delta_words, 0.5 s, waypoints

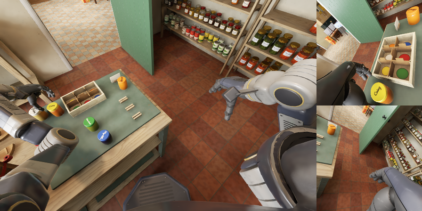R 215 380 269, 0 100 0, -18 0 98, 96, tips 15 -12 123, 21 106 124, 4 106 125, -13 107 122, -28 104 102. L -546 527 379, 0 100 0, -8 0 -100, 67, tips 15 -6 124, 24 -88 126, 6 -88 126, -10 -40 66, -22 -39 59. Base. Camera 1429, 0 83 56, 100 0 0

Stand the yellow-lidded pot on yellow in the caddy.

R right 0 L left 2 down 35 away 2 tipaway 0 open 1t500501500i500500500m500500500r500500500l500500499 B500500500
